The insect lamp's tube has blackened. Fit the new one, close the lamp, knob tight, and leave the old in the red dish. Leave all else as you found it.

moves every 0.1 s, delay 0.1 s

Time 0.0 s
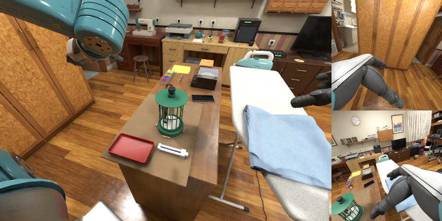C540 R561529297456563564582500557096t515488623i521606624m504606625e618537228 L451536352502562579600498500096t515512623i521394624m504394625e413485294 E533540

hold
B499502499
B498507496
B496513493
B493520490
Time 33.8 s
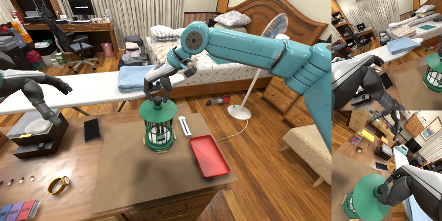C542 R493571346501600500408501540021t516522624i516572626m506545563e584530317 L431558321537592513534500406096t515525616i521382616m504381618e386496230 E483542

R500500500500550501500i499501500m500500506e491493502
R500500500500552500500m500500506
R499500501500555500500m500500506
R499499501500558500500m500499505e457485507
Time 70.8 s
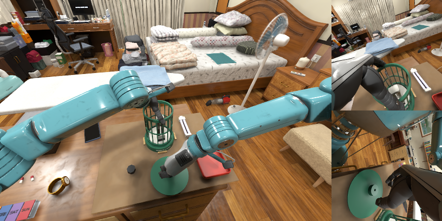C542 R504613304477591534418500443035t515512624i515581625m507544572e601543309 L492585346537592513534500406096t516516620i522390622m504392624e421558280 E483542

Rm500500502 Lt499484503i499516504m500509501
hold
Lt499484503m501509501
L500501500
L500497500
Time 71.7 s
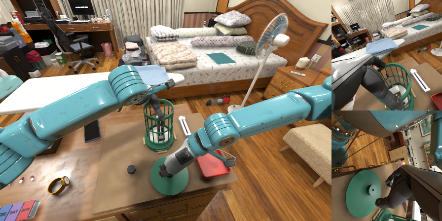C542 R504612304477591534418500443036t515512624i515581625m507544574e601543309 L492579346537592513534500406096t516515621i522391622m504392624e421554281 E483542

L499448501e507472505
L500445500t498485503e509470505
L501444500e510467504
R500500500501500501500 L500444500e512466503
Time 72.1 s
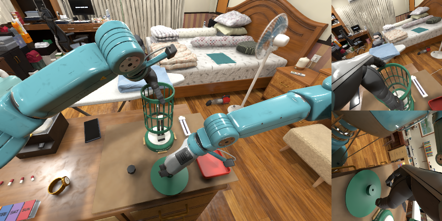C542 R504612304477591534418500443036t515512624i515581625m507544574e601543309 L492557346537592513534500406096t515515621i522391622m504392624e424541283 E483542

R500500502502500501500 L499445500e510463500
R499500505504502502500 L494450501e503459496
R498501510508503504500 L487457503
R496502514512505506500 L473471507
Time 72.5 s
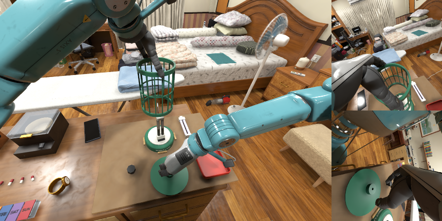C542 R503613306475589539417501445036t515512624i515581625m507544574e602545308 L491536346537592513534500406096t515515621i522391622m504392624e426526282 E483542

R496502517514506507500 L460485510
R495501519515506508500 L449495513
R495501519516506508500 L447501513t500486503
R495502519516507508500 L452512511
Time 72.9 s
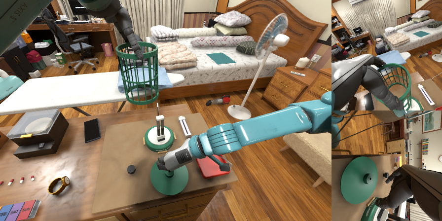C542 R501613314470576557412502452036t515512624i515581625m507544574e605555304 L473530350537592513533500406096t515515621i522391622m504392624e416526279 E483542

R496502520517507508500 L460523509
R495502520517507508500 L469536507
R495502520516506508500 L476546506
R495502519516506507500 L480551505e481534492
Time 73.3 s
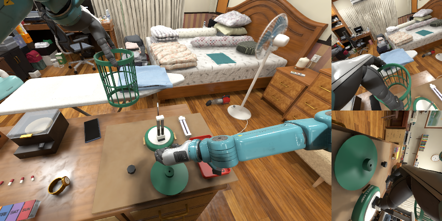C542 R499613323470557576408502462036t515512624i515581625m507544574e605566300 L458541354537592513533500406096t515515621i522391622m504392624e406536275 E483542

R496502517515506507500 L480552505e484535491
R496501513512505506500 L480552505
R498500508508503504500 L480551505
R499500504 L481550504
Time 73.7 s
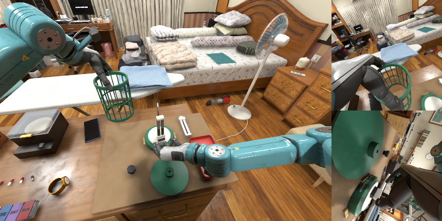C542 R498613330471540587405500469036t515512624i515581625m507544574e604574296 L449563356537592513534500406096t515515621i522391622m504392624e399549271 E483542

L482547504
L487537503t501487503i498515505m501509502
L491524502
L495511501
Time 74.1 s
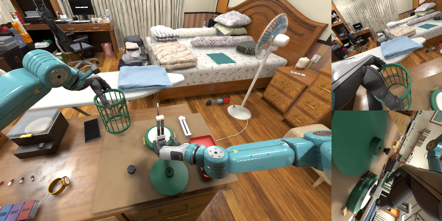C542 R498613331472538588405500469036t515512624i515581625m507544574e604575296 L443581358537592513533500406096t516516621i522391623m504393625e396557267 E483542

L498503501
hold
hold
hold
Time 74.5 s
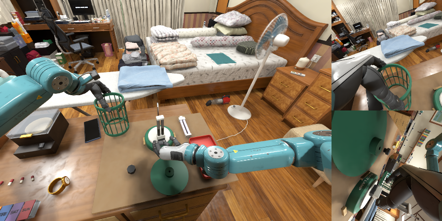C542 R498613331472538588405500469036t515512624i515581625m507544574e604575296 L442583358537592513534500406096t516516621i521391623m504393625e396558267 E483542

Lt498486503m502508501
R499501501t500505500i500495500
R498502504
R497503508t500505500i500495500e496499505
R496505513501499500500t500504500i500495500e495499506
R495506515t500504500i500495500 L500500500
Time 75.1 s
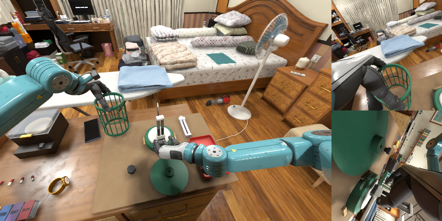C542 R497614333471538588405500469029t515516624i515576625m507544574e602574298 L442582358537592513534500406096t515516621i522391623m504393625e396557267 E483542

R496506514500499500500i500495500
R497504510t500504500i500495500
R498502505t500504500i500495500
R499500502t500504500i500495500
